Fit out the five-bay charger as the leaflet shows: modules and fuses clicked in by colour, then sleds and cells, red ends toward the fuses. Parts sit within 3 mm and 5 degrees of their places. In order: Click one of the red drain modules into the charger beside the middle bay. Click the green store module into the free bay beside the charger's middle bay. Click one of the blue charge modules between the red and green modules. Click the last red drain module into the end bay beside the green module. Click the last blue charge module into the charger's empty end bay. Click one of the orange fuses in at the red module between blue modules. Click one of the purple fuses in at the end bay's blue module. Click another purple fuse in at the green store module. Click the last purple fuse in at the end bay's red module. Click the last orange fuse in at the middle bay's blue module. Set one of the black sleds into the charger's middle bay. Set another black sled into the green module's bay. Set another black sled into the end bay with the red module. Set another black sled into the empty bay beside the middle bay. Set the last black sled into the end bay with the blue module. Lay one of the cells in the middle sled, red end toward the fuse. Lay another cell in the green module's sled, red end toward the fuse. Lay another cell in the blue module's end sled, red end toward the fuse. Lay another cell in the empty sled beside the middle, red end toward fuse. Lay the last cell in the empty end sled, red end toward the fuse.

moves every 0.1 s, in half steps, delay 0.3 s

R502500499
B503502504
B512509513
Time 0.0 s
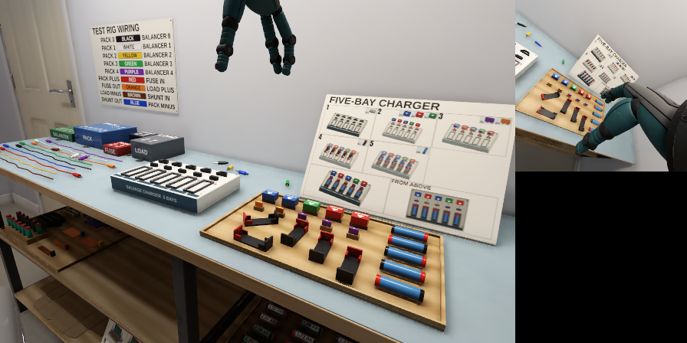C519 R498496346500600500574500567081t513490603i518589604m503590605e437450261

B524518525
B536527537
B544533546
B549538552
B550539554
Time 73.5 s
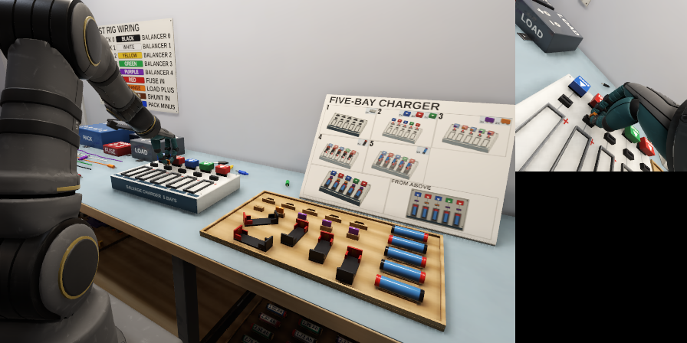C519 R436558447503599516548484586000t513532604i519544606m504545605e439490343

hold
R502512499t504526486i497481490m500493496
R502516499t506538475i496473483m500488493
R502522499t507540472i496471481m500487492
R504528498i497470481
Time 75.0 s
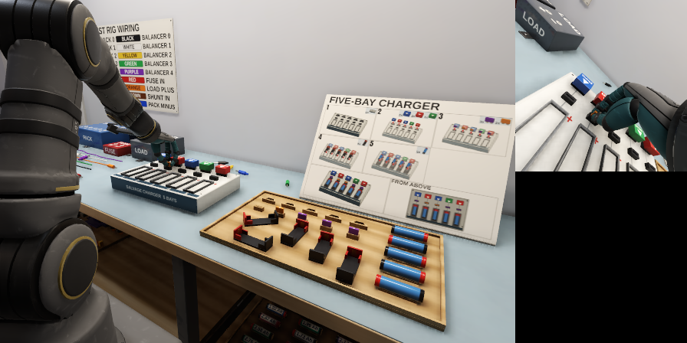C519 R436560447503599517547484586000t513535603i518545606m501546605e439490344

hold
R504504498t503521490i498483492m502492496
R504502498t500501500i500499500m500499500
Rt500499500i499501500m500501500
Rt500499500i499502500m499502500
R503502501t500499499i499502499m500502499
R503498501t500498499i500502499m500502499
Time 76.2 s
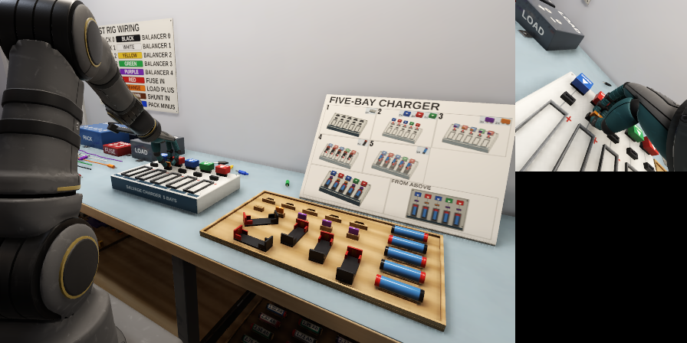C519 R436559447503599516548484586011t513528603i518552605m502552605e439490343

R499492503487498500500t500501500
R500498500
hold
hold
hold
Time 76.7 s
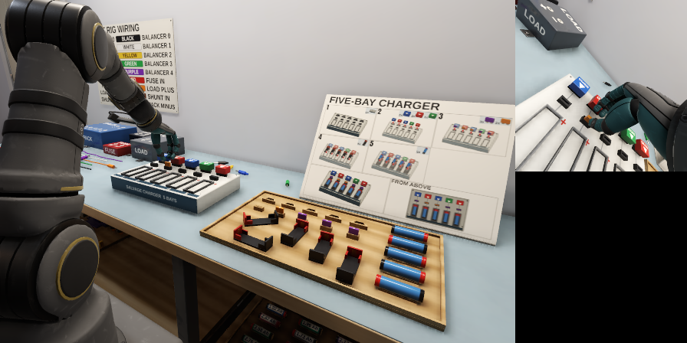C519 R436556447503600507547492588013t513526604i518553606m503552605e440491345

R513482496
R532466489
R566460477
R601468465502502499500
R626480452
R638488445502504499500
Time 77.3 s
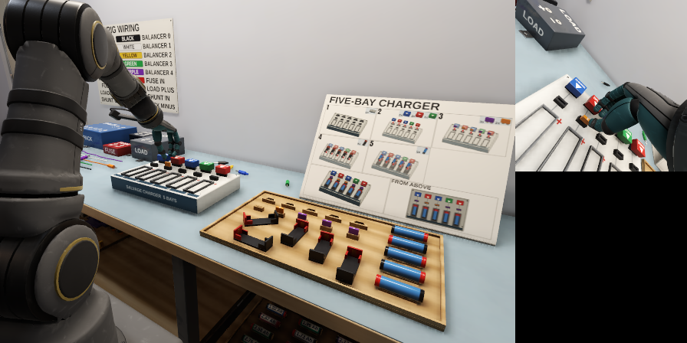C519 R439552446503600507547493588013t513526604i518553606m503552605e441490343

R641494438
R640498435502504499500
R640500430
R636500428504502498500
R636498423
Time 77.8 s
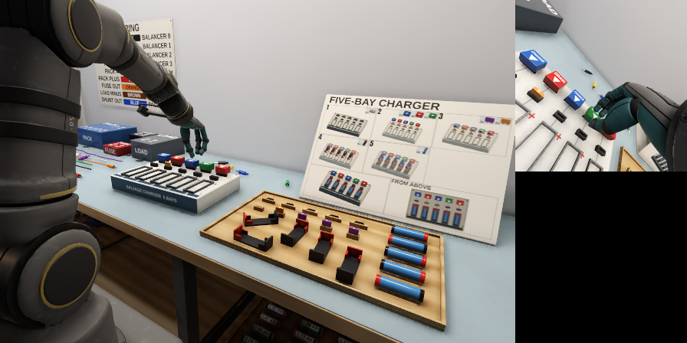C519 R464550436504600508548491587013t513526604i518553606m503552605e444486332

R633498420503502496500
R630498415
R626502410501504497500
R624504407
R620508404502502499500
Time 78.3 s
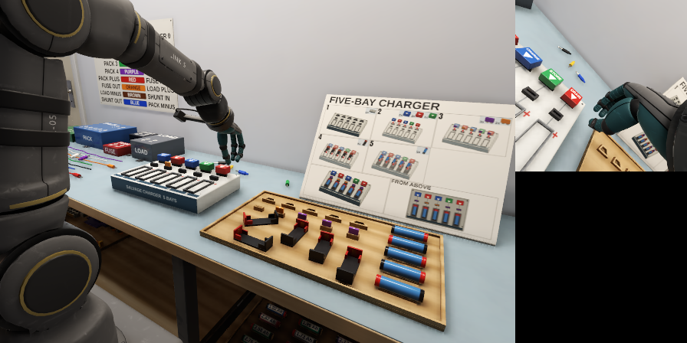C519 R489550421505599509549489586013t513526604i518553606m503552605e445485325

R617514401504502498500
R613524399
R605540400503502496500
R596556405501502497500
R573568427501502497500
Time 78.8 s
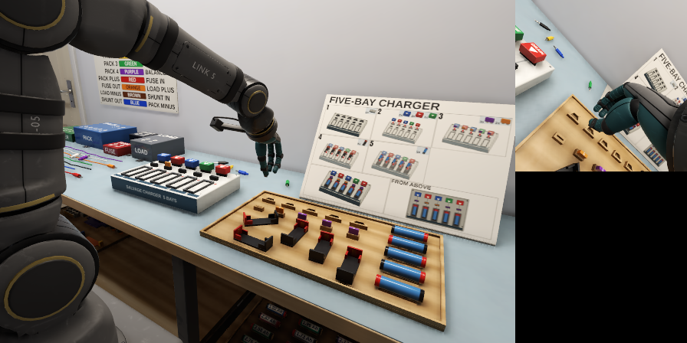C519 R512552403506599511551488585013t513526604i518553606m503552605e446484321

R549572450
R527554474
hold
hold
R502504499
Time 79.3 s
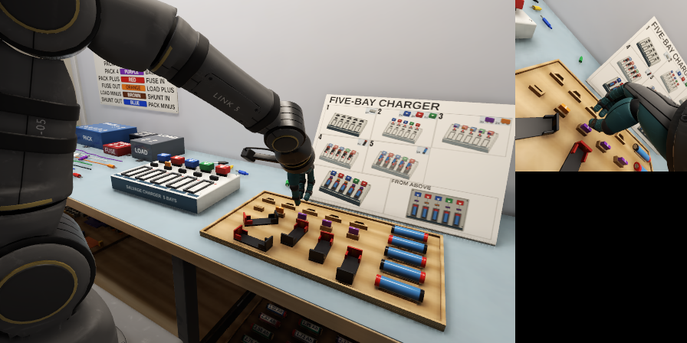C519 R525563389507599512552486585013t513526604i518553606m503552605e452485323

hold
hold
R500506500
R500512500
R500520500
R502522499502502499500
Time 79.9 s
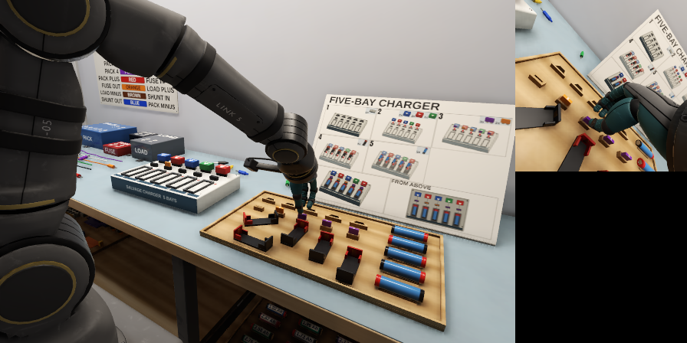C519 R526565389507599512551486585013t513526604i518553606m503552605e453486324

R500520500
R500514500
R501508502500500500500
hold
hold
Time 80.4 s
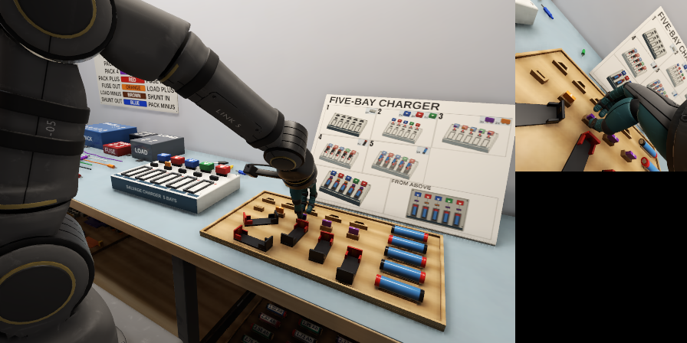C519 R526568389508599512552486584013t513526604i518553606m503552605e454486325

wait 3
R500500500
hold
hold
Rt500505500i500494500m500495500
R500500500
Ri500494500m500495500
Rt500504500i500493500m500495500
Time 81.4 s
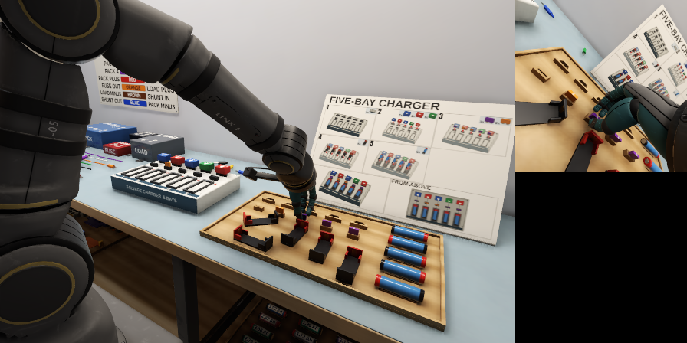C519 R526569389508599512552486584012t513527604i518552606m503551605e454486325

Rt500501500m500495500
Rt500502499i500497499m500499499
Rt501509496i499495497m501499498
Rt502516494i499492496m501498498
R501490502t502518493i499491496m501496498
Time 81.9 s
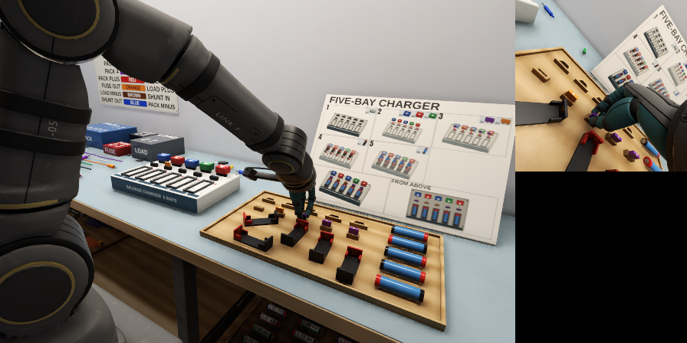C519 R526569389508599512552486584003t513529605i518544606m503545606e454486325

R501468502t502516494
R493442519i499490496
R482418544500498500500t502514495
R466416576
R452424603500498500500
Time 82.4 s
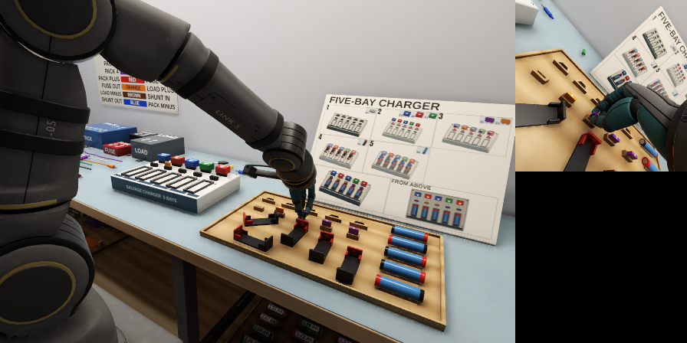C519 R526565389508599512552486584000t513532604i518545605m504546605e453486324

R440442620500498500500
R429458628502498499500
R419472630502498499500
R411480628502498499500
R402488623502498499500
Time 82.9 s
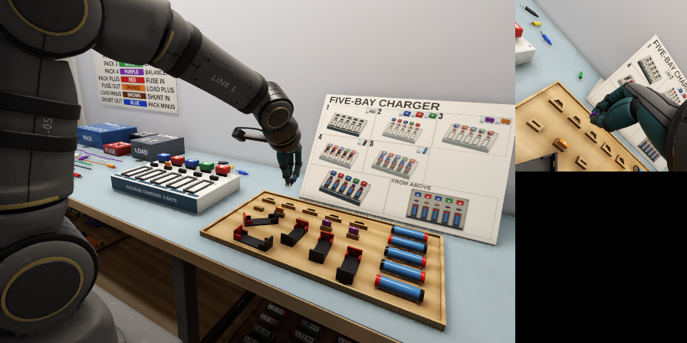C519 R517552407507599512550486585000t513532604i518545605m504546605e450485326

R395494618502496499500
R387498610
R381498602
R375498591503498501500
R368498581503498501500
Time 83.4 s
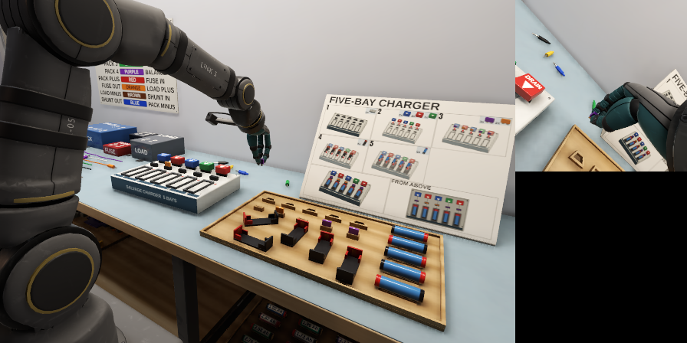C519 R498550431508599512548485586000t513532604i518545605m504546605e449487334

R363500571
R357500563502496499500
R354500551e450512529
R349498542
R347500532502498499500
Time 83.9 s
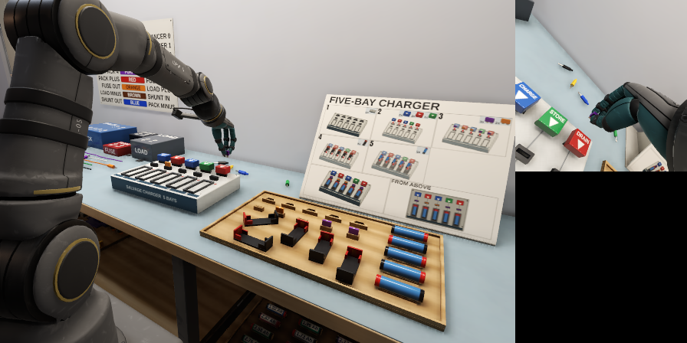C519 R473550447508599513547485587000t513532604i518545605m504546605e443490342

R347498523
R347504514502496499500
R348510507
R365526501501496502500
R394540498
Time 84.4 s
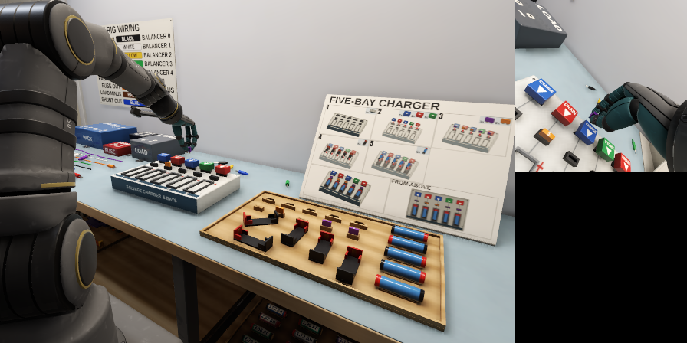C519 R444550454508599514546484587000t513532604i518545605m504546605e433492346

R431544496
R465532497
hold
hold
hold
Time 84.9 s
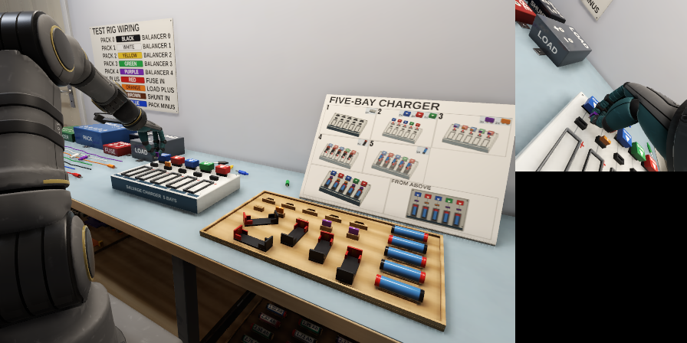C519 R424556454507599514544484588000t513532604i518545605m504546605e426494348

hold
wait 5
R504500498500506500500
R504502498501510502500
R504506498501510502500
R502508499
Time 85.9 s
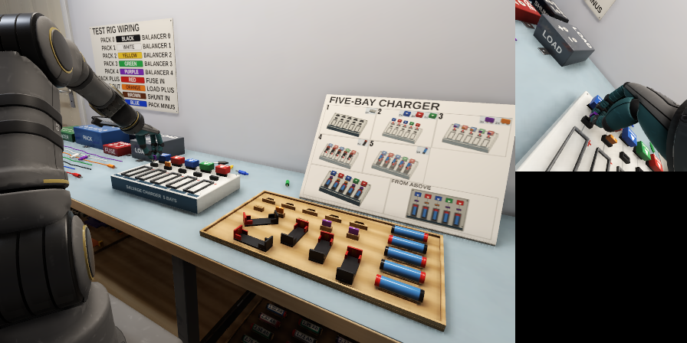C519 R423557454507599514544484588000t513532604i518545605m504546605e426494348

R502508499501504502500
R502508499
R502508499
hold
R502506499
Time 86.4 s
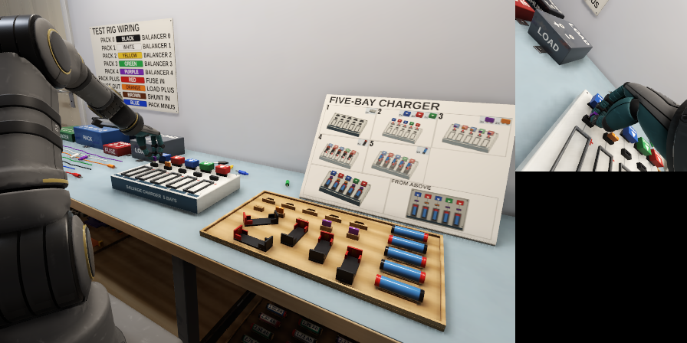C519 R424558453507599515549484586000t513532604i518545605m504546605e425495348

hold
hold
R502500499
R502496499
R502492499
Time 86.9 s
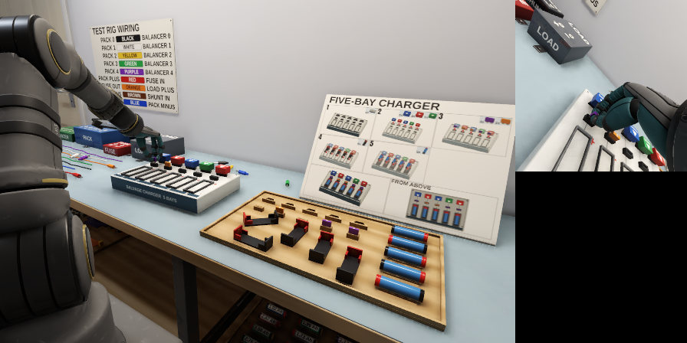C519 R424559453507599515549484586000t513533604i518545605m504546605e425495348

R503490501
R502492499497500495500
R500496500496500491500
R500500500496500491500
R501504502
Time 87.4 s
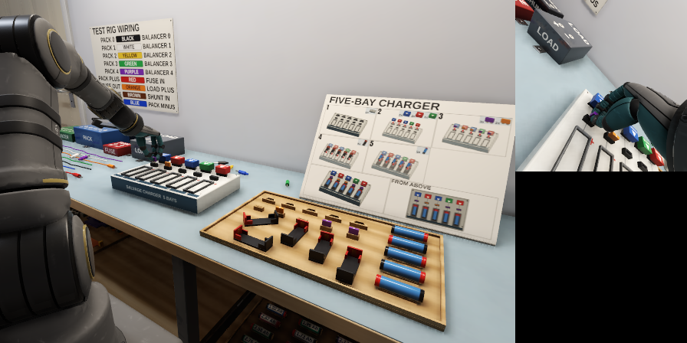C519 R424558453507599515549484586000t513532604i518545605m504546605e425495348

R503506501
R502508499
R502508499
hold
hold
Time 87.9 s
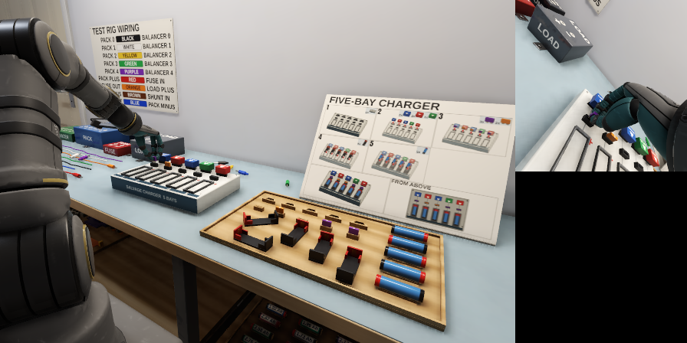C519 R424558453511599513548483586000t513532604i518545605m504546605e424496349

hold
R502510499t503518492i499487494m500493497
R502516499t505530483i498479488m500489494
R502522499t507538474i497473483m500486492
R502528499
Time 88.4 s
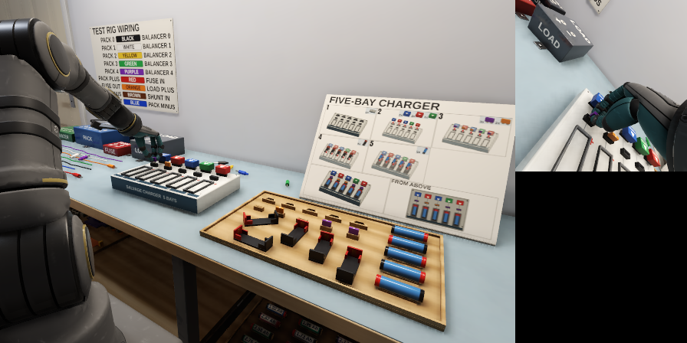C519 R423559453511599513548483586000t513533604i518545605m504546605e424496349

R502532499i497473483m500485492
R503534501
R504534500t506537474i497472482m500486492
hold
R503520501
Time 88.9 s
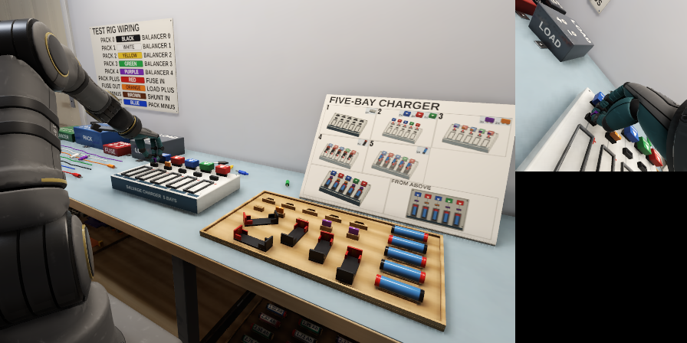C519 R423561453511598514548483586000t513534603i518545605m504546605e423496350

R503508501
R503506501
hold
hold
hold
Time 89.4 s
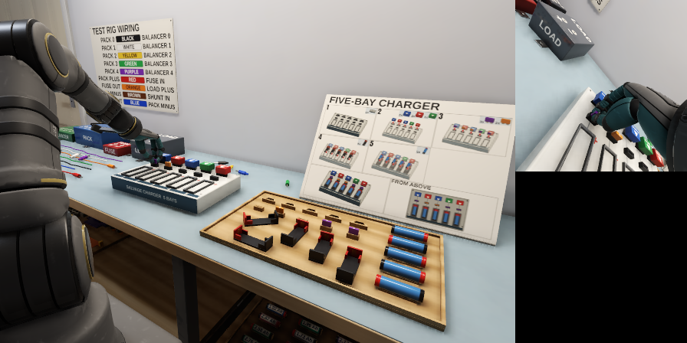C519 R424561453511598513548483586000t512534603i518545605m504546604e423496350

R501504502t505530483i498478488m500489494
R501500502t501511496i499492497m500496498
Rt500499500i500501500m501500500
Ri500501500m502501500
Rt500499500i500502500m500502500
R502498499t500499500i500502500m500503500
R502484499t501496500i500506500m500505500
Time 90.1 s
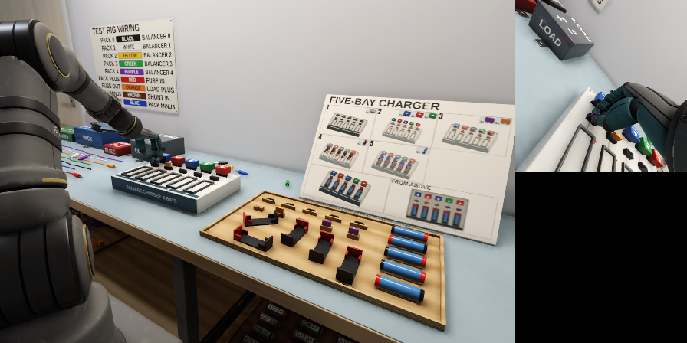C519 R424560453511599513548483586002t512532604i518546606m504547605e423496350

R502468499498500501500t501495500
R504466500493498508500m500502500
R507472501485496516500t500498501i500501500
R507484501488496517500
hold
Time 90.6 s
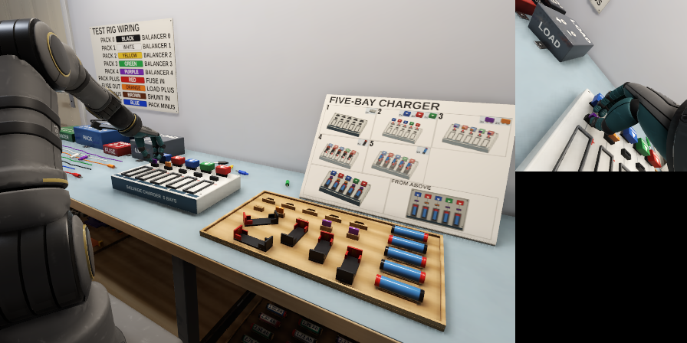C519 R423557453511599512548485586012t513527604i518552606m504552605e424496349

R503496501496498506500
hold
hold
hold
R518482496t500499500m500501501
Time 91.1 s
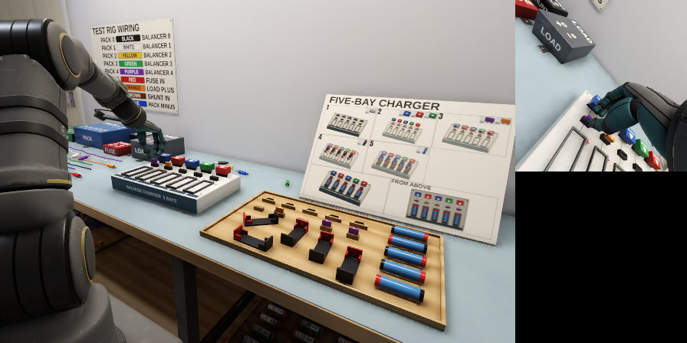C519 R424555453503600506547493588013t513527605i518552606m504552605e427495350

R537466493
R575460486502502499500m500501500
R611466477
R639480471
R651490463502502499500
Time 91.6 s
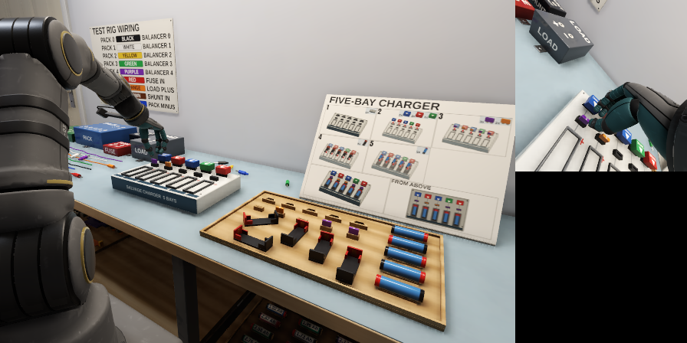C519 R428552453503600506547493588014t513526605i518552606m504553606e429494349

R654496456
R654498450502502499500
R651498445502502499500
R648498439
R646500434502502499500
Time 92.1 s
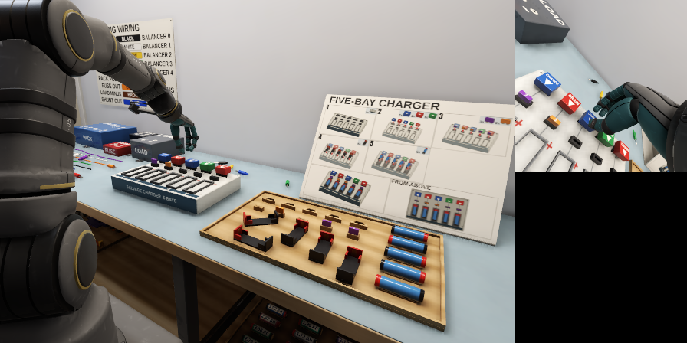C519 R455550446504600507548492587014t513526605i518552606m504553605e438489341

R643500429502502499500
R642500422504502498500
R638498418
R635500412
R631500408501502497500
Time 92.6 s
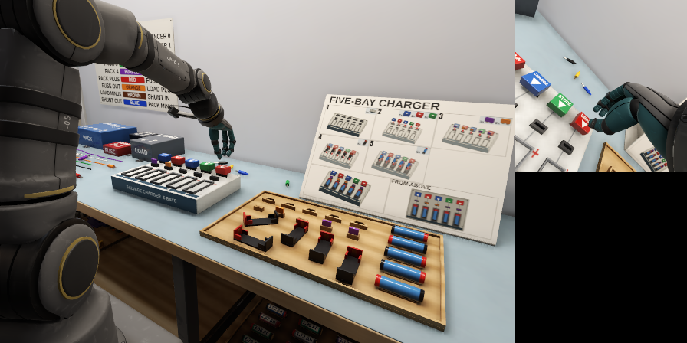C519 R483549433504600509549490586014t513526605i518552606m504553605e444487334

R627500401
R623500396501502497500
R619502392
R615508389502502499500
R611514384502502499500
